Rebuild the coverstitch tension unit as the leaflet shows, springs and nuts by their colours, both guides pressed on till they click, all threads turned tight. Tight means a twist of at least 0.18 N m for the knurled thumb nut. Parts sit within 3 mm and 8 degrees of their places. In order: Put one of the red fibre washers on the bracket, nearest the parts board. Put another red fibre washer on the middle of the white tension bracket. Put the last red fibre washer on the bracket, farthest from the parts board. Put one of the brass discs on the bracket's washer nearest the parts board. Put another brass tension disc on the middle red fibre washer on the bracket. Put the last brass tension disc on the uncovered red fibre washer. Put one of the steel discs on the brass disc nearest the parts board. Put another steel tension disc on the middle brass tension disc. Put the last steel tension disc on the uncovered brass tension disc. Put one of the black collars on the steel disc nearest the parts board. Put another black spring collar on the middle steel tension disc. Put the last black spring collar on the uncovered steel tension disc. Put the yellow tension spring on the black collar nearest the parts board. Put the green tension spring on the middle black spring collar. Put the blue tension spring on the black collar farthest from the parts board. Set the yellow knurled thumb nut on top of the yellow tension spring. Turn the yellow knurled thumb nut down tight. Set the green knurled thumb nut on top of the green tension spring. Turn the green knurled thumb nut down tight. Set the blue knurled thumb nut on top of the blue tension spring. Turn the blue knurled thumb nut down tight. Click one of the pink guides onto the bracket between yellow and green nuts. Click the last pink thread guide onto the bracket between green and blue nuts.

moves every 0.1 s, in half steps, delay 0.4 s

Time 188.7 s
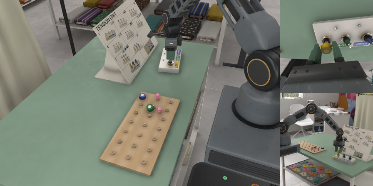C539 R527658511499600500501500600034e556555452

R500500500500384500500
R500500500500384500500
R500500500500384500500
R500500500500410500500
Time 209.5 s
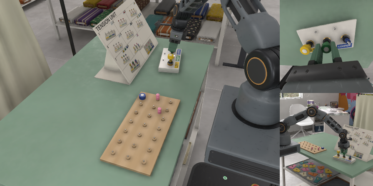C539 R530656527479598504519500598027e563560458

R499506498500540500500
R499506498499540498500
R499506498499540498500
R499506498500540500500
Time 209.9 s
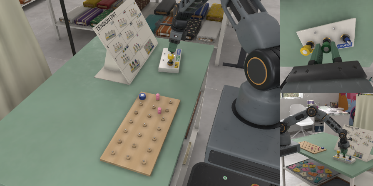C539 R530656527480598506526499597027e563560458

R499506498500540500500
R499506498500542500500
R499506498499542498500
R499506498499540498500
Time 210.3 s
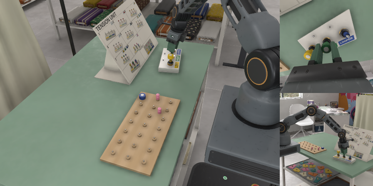C539 R530656527482598511552499585027e562558457

R499504498500540500500
R499504498500540500500
R499504498500540500500
R499504498500538500510
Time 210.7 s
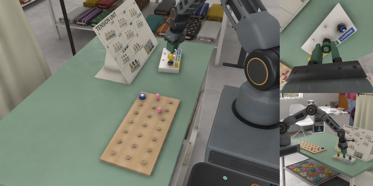C539 R530657527487598516575499566027e561557456

R499504498500524500508
R499504498498510501500
hold
R500502500497500499500
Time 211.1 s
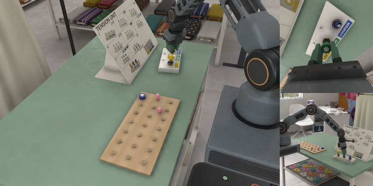C539 R530657527491598520590499543027e560556455

R500502500489500496500
R501504502480500492500
R501506502475500490500
R501506502475494490500
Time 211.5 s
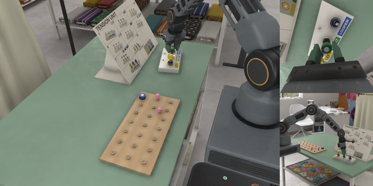C539 R530657527493598519593500536035e559557455

R500504500483460493500
R500502500494424496500
R500500500497404499500
R500500500500400500500
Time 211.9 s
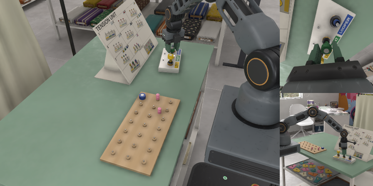C539 R530658527498600505593500536035e558561457

R500500500500400500500
R500500500500400500500
R500500500498400501500
R500500500498402501500
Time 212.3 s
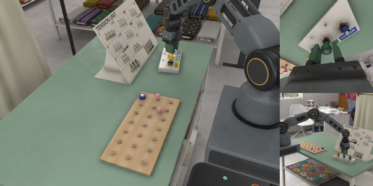C539 R530658527500600500561500579035e558566459

R500500500500402500500
R500500500500400500500
R500500500500400500500
R500500500500400500500
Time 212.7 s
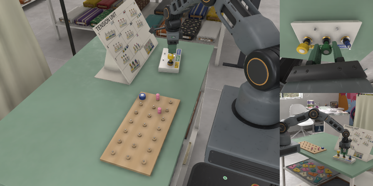C539 R530658527500600500494500600035e558566459

R500500500500400500500
R500500500498406501500
R500500500498440501500
hold
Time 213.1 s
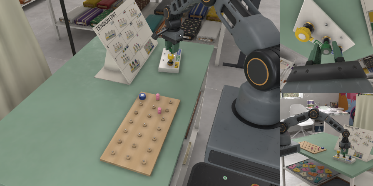C539 R530658527500600500430500571035e558565459

hold
R500500500500500500500
hold
hold
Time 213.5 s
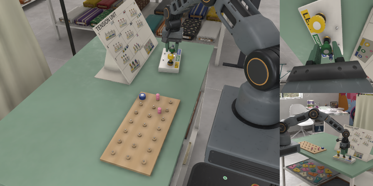C539 R530658527500600500403500525035e558566459

R500500500500500500487
hold
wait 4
R500500500500508500500
R500500500502544499500
